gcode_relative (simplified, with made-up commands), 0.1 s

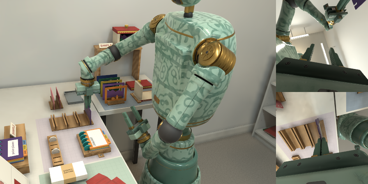R 441 -172 883, 1 0 -100, -100 -8 -1, 2. L 273 -19 917, 41 -44 80, 83 55 -12, 50. Base. Camera 628 980 1546, -33 -83 -44, -94 33 8

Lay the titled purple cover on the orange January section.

T1 G91 G1 X0.0 Y0.0 Z4.0 A0.0 B0.0 C0.0 S0.0
